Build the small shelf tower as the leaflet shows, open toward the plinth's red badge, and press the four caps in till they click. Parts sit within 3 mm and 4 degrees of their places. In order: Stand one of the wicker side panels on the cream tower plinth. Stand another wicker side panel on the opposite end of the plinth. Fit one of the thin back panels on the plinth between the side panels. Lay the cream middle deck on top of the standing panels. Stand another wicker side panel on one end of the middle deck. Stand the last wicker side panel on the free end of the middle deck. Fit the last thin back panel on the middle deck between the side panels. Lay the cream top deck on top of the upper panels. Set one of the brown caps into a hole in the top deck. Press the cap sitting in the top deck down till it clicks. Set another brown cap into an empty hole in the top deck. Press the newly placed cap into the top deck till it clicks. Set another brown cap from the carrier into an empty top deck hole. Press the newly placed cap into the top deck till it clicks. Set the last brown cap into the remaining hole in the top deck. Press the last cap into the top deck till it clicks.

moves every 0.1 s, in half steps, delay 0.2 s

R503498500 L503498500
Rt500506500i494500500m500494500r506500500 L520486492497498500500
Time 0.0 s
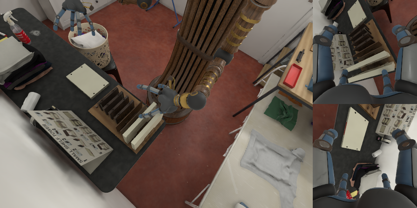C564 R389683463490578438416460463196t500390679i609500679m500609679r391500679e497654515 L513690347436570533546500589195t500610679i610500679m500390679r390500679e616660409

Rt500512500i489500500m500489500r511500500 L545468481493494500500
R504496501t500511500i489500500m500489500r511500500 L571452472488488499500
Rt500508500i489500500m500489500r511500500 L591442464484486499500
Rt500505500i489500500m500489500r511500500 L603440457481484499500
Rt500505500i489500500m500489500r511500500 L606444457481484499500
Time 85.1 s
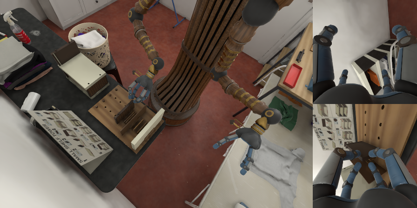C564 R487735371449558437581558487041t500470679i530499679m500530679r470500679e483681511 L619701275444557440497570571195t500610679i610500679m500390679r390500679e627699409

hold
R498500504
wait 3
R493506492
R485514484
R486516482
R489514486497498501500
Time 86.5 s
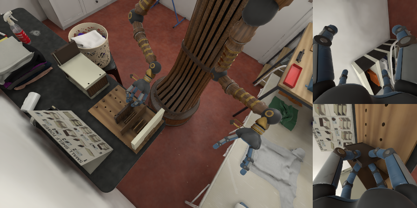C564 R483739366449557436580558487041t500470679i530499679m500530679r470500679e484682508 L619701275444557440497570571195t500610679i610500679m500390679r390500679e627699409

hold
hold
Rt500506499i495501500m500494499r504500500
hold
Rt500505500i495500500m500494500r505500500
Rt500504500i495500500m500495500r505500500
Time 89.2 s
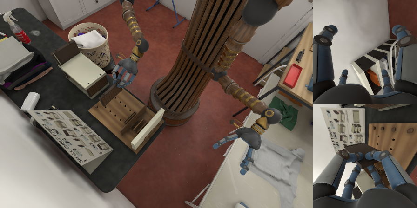C564 R459712388449557436581558487019t500480678i518498677m497519678r480503677e466662532 L619701276444557440497571571195t500610679i610500679m500390679r390500679e627699409

R423450572
R428456567
R435466562t499514492i484510491m508480488r519489489
R449480551
R465498536
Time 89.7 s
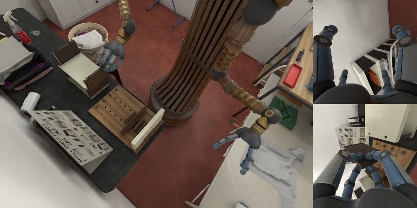C564 R438698407449557436581558487019t500480678i518498677m497519678r480502677e460640554 L619701276444557440497571571195t500610679i610500679m500390679r390500679e627699409

R482512520499502502500r519488488
R492516507
R499514502t499514491i484511490m509480488r519487488
R502508501
R504504500
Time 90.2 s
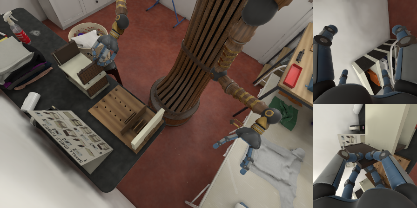C564 R429698416448557436580558487019t500480678i518498677m497519678r480502677e461634562 L619701276444557440497571571195t500610679i610500679m500390679r390500679e627699409

Rt499514492i484512491r519486488
R502498501
hold
hold
Rt499514492i484513491m510481488
hold
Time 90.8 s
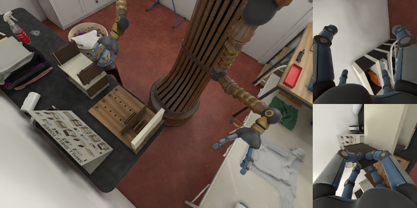C564 R429700416448557436580558487020t500480677i518498677m497519677r480502677e462635562 L619701276444557440497571571195t500610679i610500679m500390679r390500679e627699409

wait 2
Rt499515491m511481488
R504498500t499515491
Rt499515491m512481488
Rt499515491
R503498499t499515491
Rt499515491
Rt499515491
R500502500t499515491
R500508500t499515491m512481488
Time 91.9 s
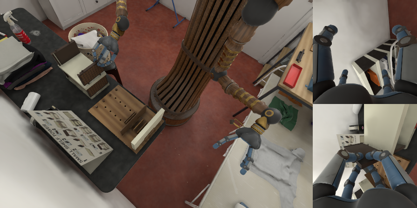C564 R430700415448557436580558487020t500480677i518498677m498519677r480502677e462635561 L619701276444557440497571571195t500610679i610500679m500390679r390500679e627699409

R500510500t499515491
R502512501t499515491m513481488
R502512501t499515491e510516498
R502508501t499515491
R504506502t499515491
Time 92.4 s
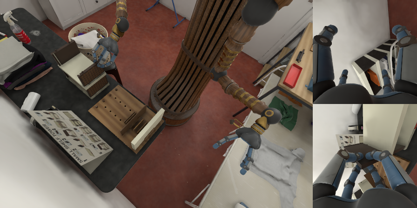C564 R429703415448557436580558487020t500480677i518498677m498519677r480502677e462637561 L619701276444557440497571571195t500610679i610500679m500390679r390500679e627699409

R502504501t498515491
R502502501t498515491
Rt498515491
Rt498515491m514481488
Rt498515491
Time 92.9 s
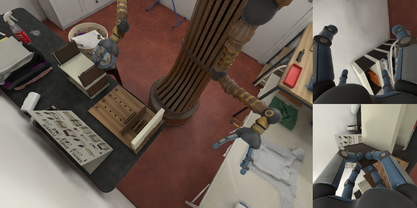C564 R429705415448556436580558487020t500480677i518498677m498519677r480502677e464639561 L619701276444557440497571571195t500610679i610500679m500390679r390500679e627699409

Rt498515491
Rt498515491i484514490
Rt498515491
Rt498515491
Rt499511494i487505493m505485491r515495492
Rt500504498i496504498m504495498r505496498
Rt500499500i501500500m500501500r499500500
Rt500499500i502501500m501501500
Rt500498500i502501500m501502500r498499500
Rt500498500i503501500m502502500
Rt500494500i507501501m502507500r494498500
Rt500492500i510502501m503509500r492498500
Rt500494501i507502502m502508501r493498501
Rt500498501i504502501m501504501r496499501
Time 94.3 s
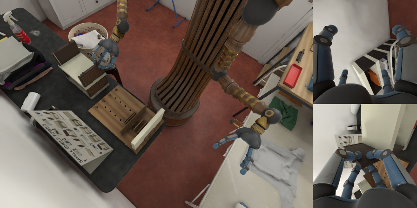C564 R429705415448556436580558487032t500474678i524498677m498525678r475501678e464639561 L619701276444557440497571571195t500610679i610500679m500390679r390500679e627699409

R503496504
R516484519
R533470529502500501500
R556464518
R574470493504500497500e503516490
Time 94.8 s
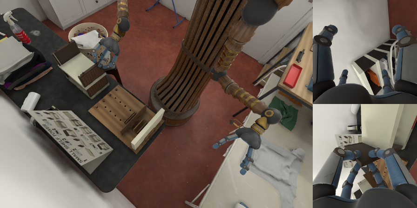C564 R431703418448557436580558487041t500470679i530500679m500530679r470500678e465638563 L619701276444557440497571571195t500610679i610500679m500390679r390500679e627699409

R579488456511502490500e480538440
R575504423519500484500e452540388
R569516407521500484500e441536359
R563520406523500484500e449532351
R561520410521500484500
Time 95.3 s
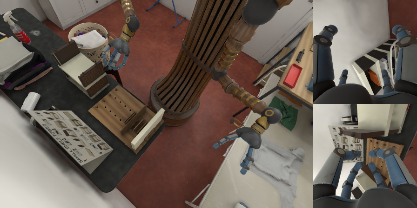C564 R450699408453566442584553492041t500470679i530500679m500530679r470500678e461642553 L619701276444557440497571571195t500610679i610500679m500390679r390500679e627699409

R558520410522500482500
R555522409522500482500
R553524408521500484500
R551526407521500484500
R551528407522500482500
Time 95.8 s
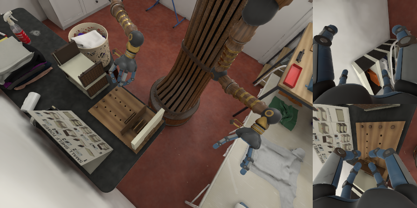C564 R466707383466584458592539501041t500470679i530500679m500530679r470500678e451649512 L619701276444557440497571571195t500610679i610500679m500390679r390500679e627699409

R549528408522500482500
R548530410522498482500
R545532411522498482500
R541532413520500481500e547496378
R538534421520500481500e556498387
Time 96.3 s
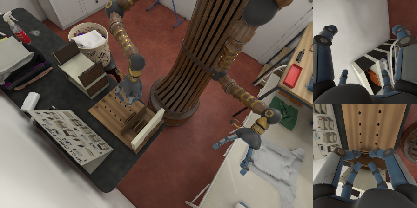C564 R480716357482596479598520509041t500470679i530500679m500530679r470500678e455650473 L619701275444557440497570571195t500610679i610500679m500390679r390500679e627699409

R531534435519500483500
R520530454516500485500
R510522474510500489500
R503512490504500495500
R498504499501500498500
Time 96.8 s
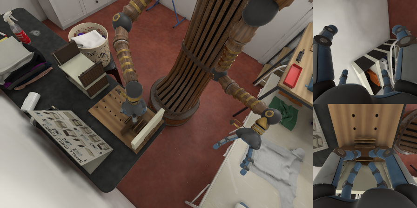C564 R489726339498600499599502511041t500470679i530500679m500530679r470500678e469647444 L619702275444557440497570571195t500610679i610500679m500390679r390500679e627699409

hold
R498500504
hold
hold
hold
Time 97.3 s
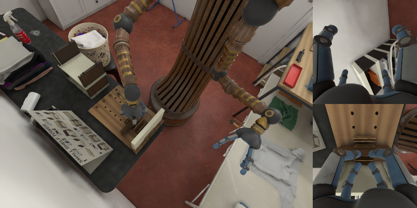C564 R489727338500600500599500511041t500470679i530500679m500530679r470500678e471647440 L619701275444557440497570571195t500610679i610500679m500390679r390500679e627699409

hold
hold
R500498504
R499498506
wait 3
R500512500t500504500i496500500m500496500r503500500
R500526500t500505500i495500500r504500500
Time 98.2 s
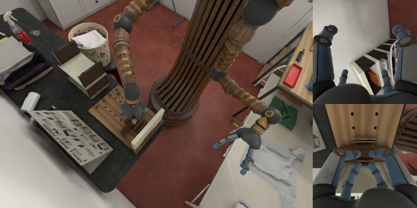C564 R489727339500600500599500511041t500470679i530500679m500530679r470500678e470647441 L619701275444557440497570571195t500610679i610500679m500390679r390500679e627699409

R501528503t500505500i495500500m500495500
R498522504t500504500i496500500m500495500r504500500
R498518504t500502499i497500499m500498499r502500499
R501516503t500507497i490500496m500491496r510500496
R503510504t500501500i499500500m500499500r501500500
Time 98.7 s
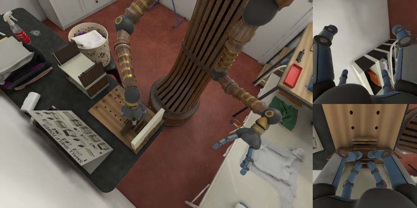C564 R489733338500600500599500511030t500476679i525500679m500525679r474500678e472649441 L619701275444557440497570571195t500610679i610500679m500390679r390500679e627699409

R501504503t500504498i493500497m500493497r506500497
Rt500507496i489500494m500488494r511500495
Rt500497502i503500502m500503502r498500503
R501498503t500494503i508500504r494500504
Rt500493504i510501505m501509505r491500505
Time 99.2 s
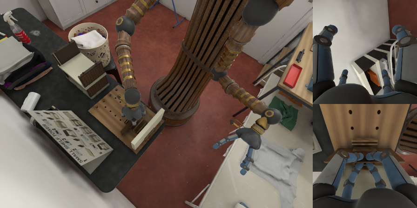C564 R489736338500600500599500511014t500483676i516500675m500516675r483500675e473650441 L619701275444557440497570571195t500610679i610500679m500390679r390500679e627699409

Rt500498501i504500502m500504502r497500501
Rt500503500i497500500m500498500r502500500
Rt500506500i494500500m500494500r506500500
Rt500506500i494500500
Rt500505500i494500500m500494500r506500500
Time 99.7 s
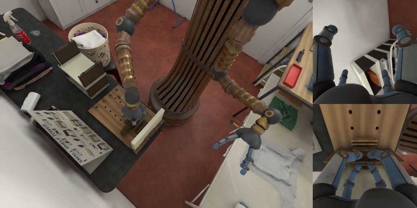C564 R489736338500600500599500511026t500477679i523500679m500523679r477500679e473650441 L619701275444557440497570571195t500610679i610500679m500390679r390500679e627699409

Rt500506499i493500499m500494499r506500499
Rt500506499i493500499m500494499r506500499
Rt500500499i496500499m500499499r501500499
Rt500504498i493500496m501492496r508499496
Rt500509495i487501492m501485492r514499492
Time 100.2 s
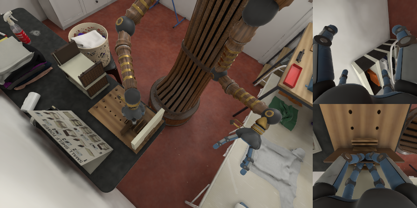C564 R489736338500600500599500511011t500486679i515500680m500516680r484501680e473650441 L619701275444557440497570571195t500610679i610500679m500390679r390500679e627699409

Rt500513493i483501489m501481489r519499489
Rr517499490
Rm502484490
R501496503r516498490
R501484503i485502490
R499468502
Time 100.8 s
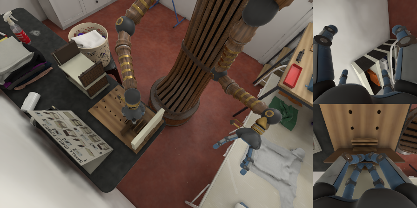C564 R489736338500600500599500511007t500487678i512499678m499513678r487501678e473650441 L619701275444557440497570571195t500610679i610500679m500390679r390500679e627699409

R499450502
R497438505e480476499
R486426515i485503491r516497491e469472509
R469420527500502500500e462474524
R451418543497510501500e455480543
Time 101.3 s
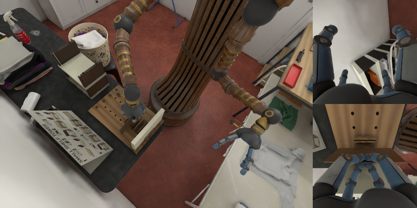C564 R489728338500600500599500511006t500487678i512499678m499513678r487501678e470647441 L619701275444557440497570571195t500610679i610500679m500390679r390500679e627699409

R436418556494520504500
R428422563491528505500m503485491r516496490
R425426564490534506500
R424430566488538506500
R422434565486540507500
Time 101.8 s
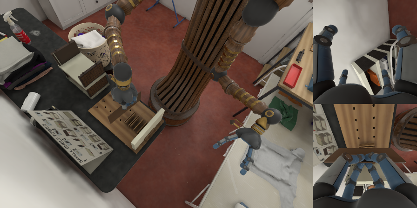C564 R474704350496600494600503497006t500487678i512499678m499513678r487501678e458643456 L619701275444557440497570571195t500610679i610500679m500390679r390500679e627699409

R419436568484542506500e475504581
R418440569483544503500e478504583
R417444571481544502500i485504491r516495490
R416448573481544502500
R414452572479544501500
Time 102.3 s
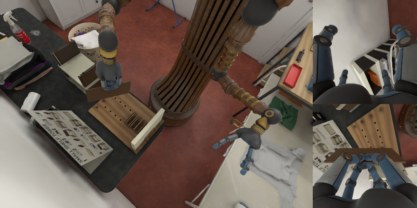C564 R452686367487598483591505459006t500487678i512499678m499513678r487501678e450645480 L619701275444557440497570571195t500610679i610500679m500390679r390500679e627699409

R414454572478544500500
R414460574476544500500
R412464573474544499500e518526573
R411470575475544497500e523526568
R410474577473542496500i485505491m504485491r516494490e530532563
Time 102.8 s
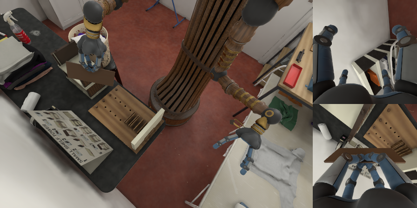C564 R428673386477592470566492425006t500487678i512499678m499513678r487501678e452652502 L619701276444557440497570571195t500610679i610500679m500390679r390500679e627699409

R410482577471540495500e537536558
R411488575471540495500e538536549
R418496569476532495500
R429506561484522497500
R445516545492512498500
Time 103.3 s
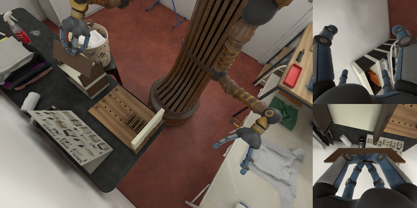C564 R403667407466584458531467411006t500487678i512499678m499513678r487501678e461660520 L619701276444557440497571571195t500610679i610500679m500390679r390500679e627699409

R466522530
R486522515t499512493r516493490
R498518504
R503512499499500502500
R502506501
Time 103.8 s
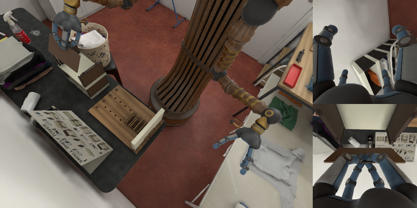C564 R389671418464582455521460411006t500487678i512499678m499513678r487501678e466665525 L619701276444557440497571571195t500610679i610500679m500390679r390500679e627699409

hold
Rt499512493i486506492r516492490
R504498502
hold
hold
hold
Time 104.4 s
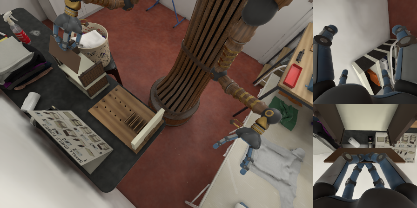C564 R389674417463581454521459411006t500487678i512499678m499513678r487501678e467666525 L619701276444557440497571571195t500610679i610500679m500390679r390500679e627699409

hold
hold
R503498499m505485491
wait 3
R507506499501500503500
R510514498500500504500
R509514500500500504500t499512492i485507491r516491490
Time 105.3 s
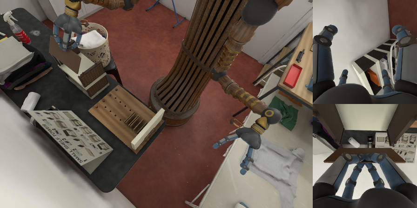C564 R389674417463581455521460411006t500487678i513499678m499513678r487501678e467666525 L619701276444557440497571571195t500610679i610500679m500390679r390500679e627699409

R508508506
R509506509499498502500
R509506509
R509504504
R508500502501502498500
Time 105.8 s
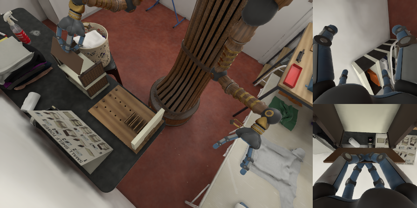C564 R391678418461580454523460411007t500487678i512499678m499513678r487500678e471669525 L619701276444557440497571571195t500610679i610500679m500390679r390500679e627699409

R508500502502504496500t499512493m506486491r516491490
R504498500503504495500
R499496497507502490500
R495492493514502485500e447452481
R488486483522502482500e425430466
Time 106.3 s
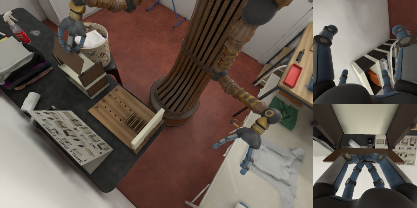C564 R392678418463582456519461410007t500487678i512499678m499513678r487500678e471670525 L619701276444557440497571571195t500610679i610500679m500390679r390500679e627699409

R484482477527500480500
R482482473528500478500
R480484473529500476500
R480488473529500476500
R480492473528500478500
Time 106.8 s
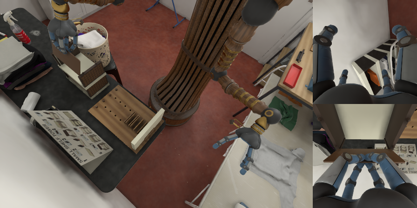C564 R388676413480595477513479403007t500487678i512499678m499513678r487500678e453652514 L619701276444557440497571571195t500610679i610500679m500390679r390500679e627699409

R479498474527500482500
R480502477520500485500
R489502486511500492500
R498498499t499512493m507486492
hold
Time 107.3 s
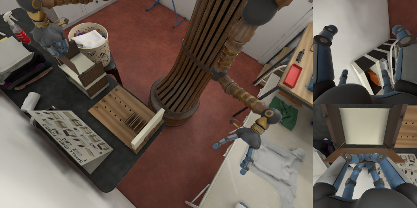C564 R383676407499600500511500401007t500487678i512499678m499513678r487500678e441632492 L619701275444557440497571571195t500610679i610500679m500390679r390500679e627699409

hold
hold
hold
R500524500
R502548501
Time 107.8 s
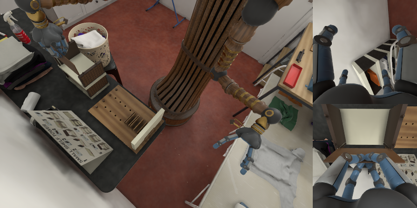C564 R383676407499600500511500401007t500487678i512499678m499513678r487500678e441631491 L619701276444557440497571571195t500610679i610500679m500390679r390500679e627699409

R502558501502502501500
R499556502
R501558503500500500500e505514494
R501554503500500500500
R501544503
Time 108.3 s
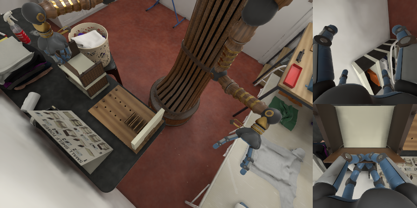C564 R382689407499600501510501401007t500487678i512499678m499513678r487500678e443636490 L619701276444557440497571571195t500610679i610500679m500390679r390500679e627699409

R502532501
R502520501
R502512501
R502508501
R502504501t499513492i486508491m508486492
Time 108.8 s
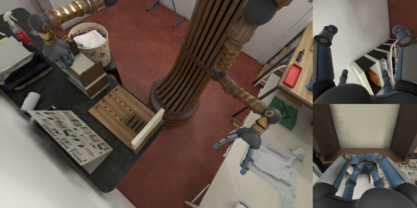C564 R382700407499600501510501401007t500487678i512499678m499513678r487500678e445640489 L619701276444557440497571571195t500610679i610500679m500390679r390500679e627699409

hold
R502500501
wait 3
Rt500506496i493504496m504493496r508496495
Rt500501500i499500500m500499500r501500500
Rt500499500i501500500m500501500r499500500
Rt500499500i502501500m501502500r499499500
Rt500498499i502501499m501502499r498499499
Rt500497500i503501500m501503500r497499500
Rt500490500i511501500m501510500r490499500
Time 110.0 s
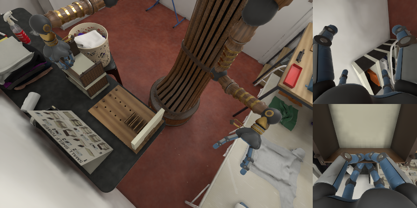C564 R382701407499600501510501401010t500485678i514498678m498515678r485501678e446640489 L619701276444557440497571571195t500610679i610500679m500390679r390500679e627699409

Rt500484500i518501500m501516500r484499500
Rt500482501i519501501m501518501r482499501
Rt500489501i513500501r487500501
Ri506500501
hold
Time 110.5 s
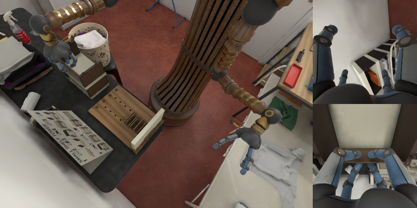C564 R382701407499600501510501401041t500469678i530500678m500529678r471500678e446640489 L619701276444557440497571571195t500610679i610500679m500390679r390500679e627699409

R501484503
R504458502
R517440493500510500500
R540436477500530500500
R566446459500546500500
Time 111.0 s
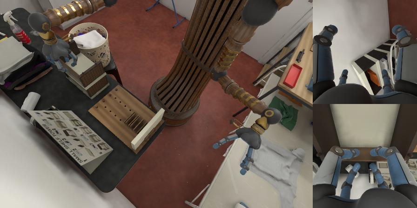C564 R382697407499600501510501401052t500464679i536500679m500536679r464500679e445639490 L619701276444557440497571571195t500610679i610500679m500390679r390500679e627699409

R588468442500550500500e508506470
R601488433500550500500e498490477
R606496431499548497500e489472481
R608502432499544497500e487466476
R605506433499542497500e494476466
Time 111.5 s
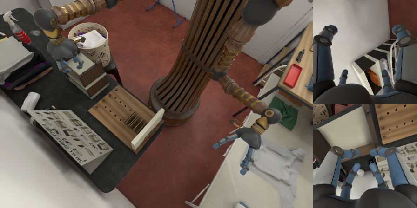C564 R401686394498600501471500404052t500464679i536500679m500536679r464500679e446639486 L619701276444557440497571571195t500610679i610500679m500390679r390500679e627699409

R605510433499540497500e504488455
R605512433499538497500e517506446
R605514433498538499500e529522440
R605516433498538499500e535528437
R604516435498536499500e536524433
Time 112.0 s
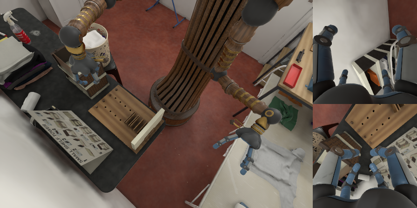C564 R429688375499600501436500424052t500464679i536500679m500536679r464500679e446635476 L619701275444557440497571571195t500610679i610500679m500390679r390500679e627699409

R604516435498534499500e539522432
R604518435498534499500e544520432
R602520436498532499500e546518431
R602522436498532499500e550516433
R604520437498532499500e553512432
